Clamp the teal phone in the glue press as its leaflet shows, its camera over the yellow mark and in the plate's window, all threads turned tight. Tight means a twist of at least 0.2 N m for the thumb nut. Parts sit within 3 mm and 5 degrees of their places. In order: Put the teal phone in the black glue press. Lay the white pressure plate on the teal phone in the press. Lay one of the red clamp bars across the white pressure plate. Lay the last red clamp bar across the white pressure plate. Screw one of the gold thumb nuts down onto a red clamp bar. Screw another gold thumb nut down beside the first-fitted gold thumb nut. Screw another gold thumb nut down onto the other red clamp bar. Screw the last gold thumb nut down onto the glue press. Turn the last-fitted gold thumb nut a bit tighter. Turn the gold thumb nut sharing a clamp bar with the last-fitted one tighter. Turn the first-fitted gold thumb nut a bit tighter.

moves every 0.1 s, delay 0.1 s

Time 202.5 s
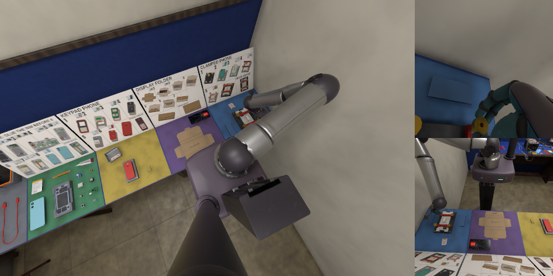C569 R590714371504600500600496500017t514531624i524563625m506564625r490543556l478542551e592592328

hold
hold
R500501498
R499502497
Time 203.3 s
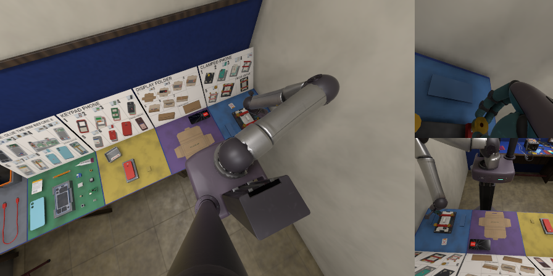C569 R590715370504600500600496500017t514531624i524563625m506564625r490543556l478542551e592593328

R499504499
R499504499
Rt503513496
hold
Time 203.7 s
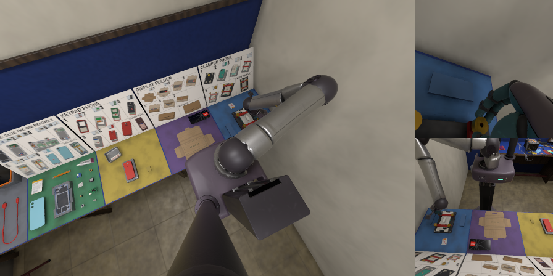C569 R590717370504600500600496500017t515531624i524564625m506564625r490543556l478542551e592594328

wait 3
R499499499
R498499499
hold
hold
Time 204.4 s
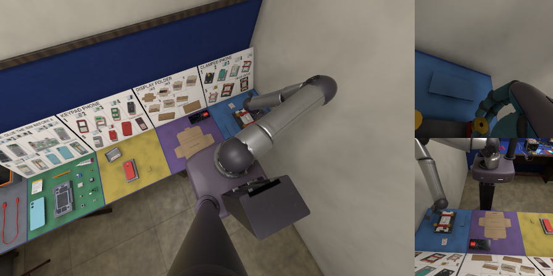C569 R590717370504600500600496500017t516531624i524564625m506563625r490543556l478542551e592594329

R499500499
R499501499
R499503499
R499503499500502501500
R498502499500511501500t500513495i498491497m500495498
R497500499499524501500e498513506
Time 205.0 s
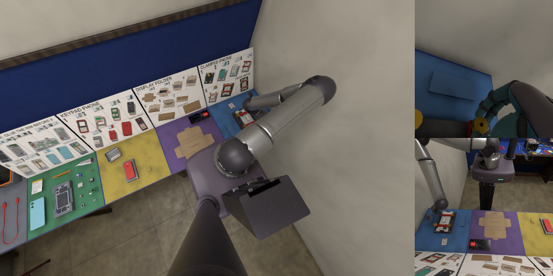C569 R590718370504600500600497499017t516532624i524564625m506564625r490543556l478542551e592595329

R497500499499543500500
R497500499499558500500e498528508
R498500499499567500500
R498499499500571501500
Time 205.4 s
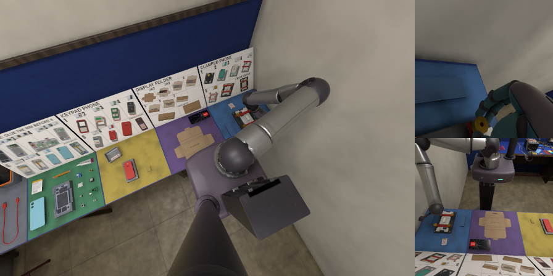C569 R590718370503600499587496451017t515532623i524564625m506564625r490543556l478542551e591603332

R499499499500572501500
R499499499500572500500e505534494
R499499499499572500500
R500499499500569501500
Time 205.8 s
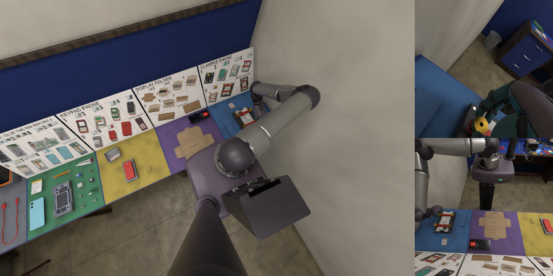C569 R590718370501600497522497402017t515531623i524564625m506564624r490543556l478542551e592614331

R500499498500560501500
R499499498501545501500t500510498i499493498m500496499
R498499498500517500500t500504499i500498499m500499499
R498499499500488500500t500499500i500502500m500502500
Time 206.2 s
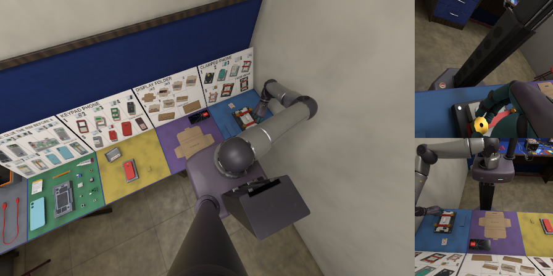C569 R590718370498600497458496409018t515530624i524563625m506563624r490543556l478542551e595619325

R498500499500460500500t500498499i500504500m500504500
R498500499500441500500t500497499i500506500m500506500
R498499499500430500500t499492500i500509501m500508501r500498504l501498502
R498499498500426500500i500506501r500499504l500499503e493470510
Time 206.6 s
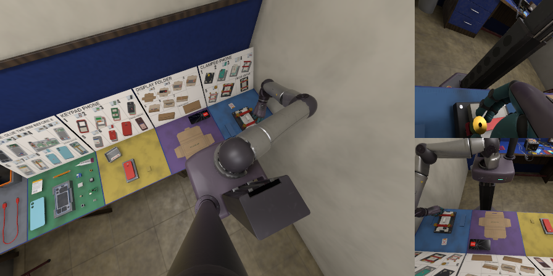C569 R589718370499600496500496400027t515526623i524569625m506568624r490543556l478542551e592614331

R498499498500426500500t500495501m500504501r500498507l501498505
R498499497500426500500i500501500l500499503
R498498498500426500500m500501500r500500503e500465496
R498498497500426500500r500500502l500500502
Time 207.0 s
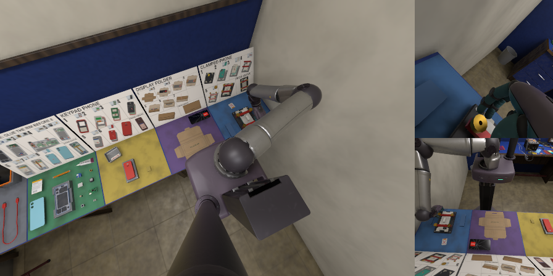C569 R589718370502600497576497435039t515520624i524574626m506573625r490540563l478540556e591603332

R498499496500426500500r500500502e505467486
R498499496501427500500e508468480
R499499496501427500500r500500501l500500502e512472473
R500499496500427500500r500500501e515476467
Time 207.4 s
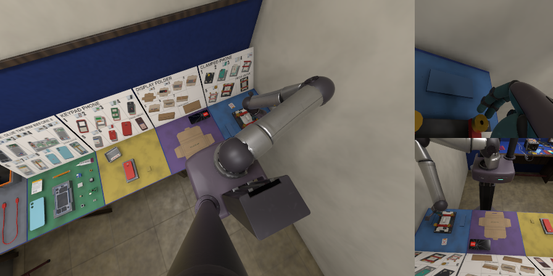C569 R589718370503600500599497516039t515520624i524574626m506574625r490540565l478540558e593592326

R501499496500428500500e519482459
R503500496500431500500l501500501e523489451
R503499497501435500500e526498443
R503499498501440500500t500506500i500493500m500494500
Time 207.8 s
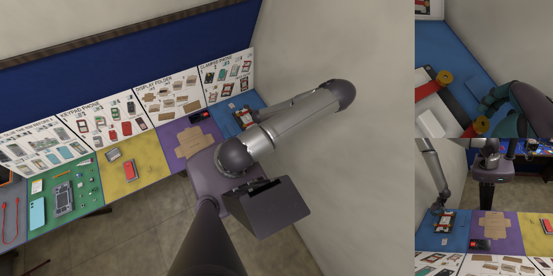C569 R590718370503600502555497583039t515520624i524574626m506574625r490540566l479539560e600587312

R502499499501451501500t500512500i500487500m500488500
R501500500501463501500t500512500i500487500m500488500
R501499500501478501500t500510500i500493500m500498500
Rt500499500i499497499m500499499
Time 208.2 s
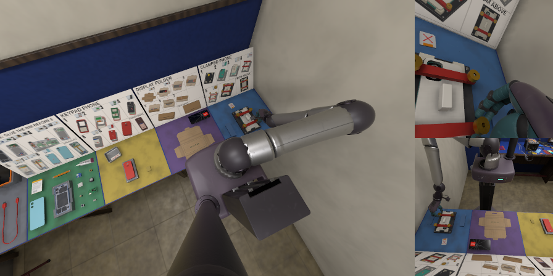C569 R589718370501600503503497600019t515530625i524563626m506565626r490540566l479539560e606592296

Rt500505498i499495498m500495498r500500499l500500499
R500500500t501511496i498491497m500490497r500500497l500500497
Rt501516495i498489497m500489496
R500500499500500500500r500500497l501500497
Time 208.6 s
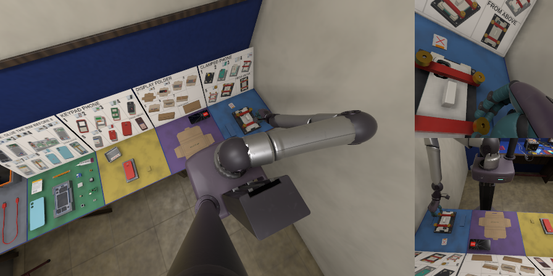C569 R589718370500600504497496600017t515531624i524562626m506564626r490540564l479540558e607593294

R501499499500505500500r500500497
R502499498500513500500r500500497l501501498
R501499498500527499500r500500497l500500498e487482535
R500500497500542499500m499490496r500500497l500500498
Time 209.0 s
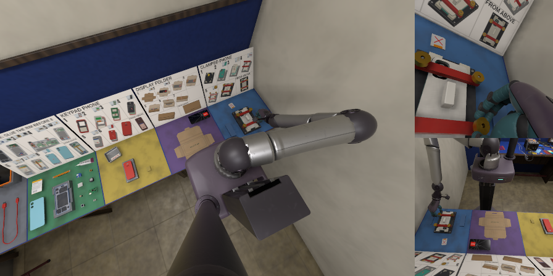C569 R589718370500600504509496600017t514531624i524561626m507565626r490540560l479540554e605591299

R500500497499554499500
R499500496499563500500t503514495i499492497r500501498l500501498e471493563
R498500496499568500500e472502557
R497500496499571500500e475511549
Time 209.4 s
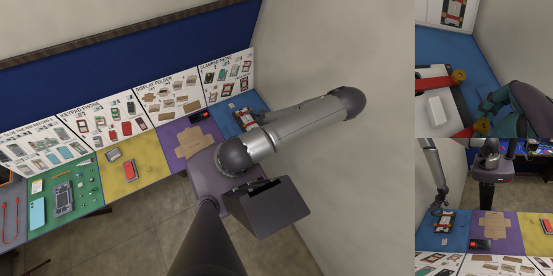C569 R589718370501600503561496579016t514532624i524562626m506565626r490541558l479541552e597588318

R497500497498573500500i498491497r499501499l500501499e478517542
R497499497498574500500
R497499497498574500500e488528526
R497499498498574500500t501513496r500501499
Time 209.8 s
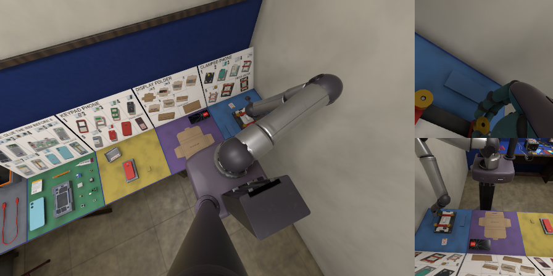C569 R590718370503600501600497509016t516532623i525562626m506565626r490542557l478542551e591594330

R497499498498574500500
R497499498499575501500e499537508
R497499498499575501500
R498499498499574501500
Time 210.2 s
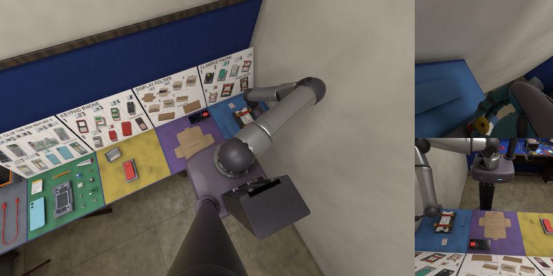C569 R590718371503600498564497423016t517532624i525562626m506564626r490542556l478542551e590605333

R498499498499574501500
R498499498499574501500
R497499498500568501500
R497499498500556501500
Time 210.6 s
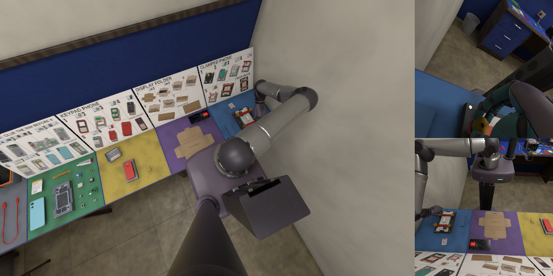C569 R590718370500600497495497400016t517531624i525562626m506563625r490542556l478542551e593615330

Rt499508498i499496499m500496499
R496499499500505501500t500501500i500501500m500501500
R496499500500475501500t500499500i500503500m500503500
R496499500500451500500t500497500i500505500m500505500e490489516
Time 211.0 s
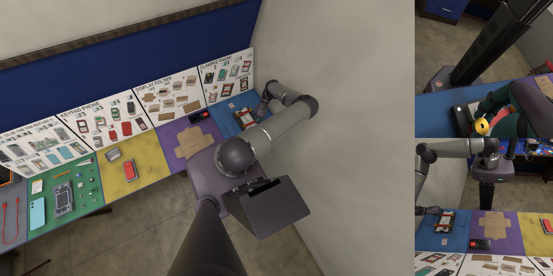C569 R590718370499600497464497407019t518529624i525562626m506564625r490542556l478542551e594617328

R496499500500436500500t498491500i500512500m500510500r500499502l500499501
R497499499500429500500t498490500i499512500r500497503l500500503
R497499498500427500500t498494500i499507500r500499506l500499503
R497499497499427500500t499499500i499501500r500500504l501498506
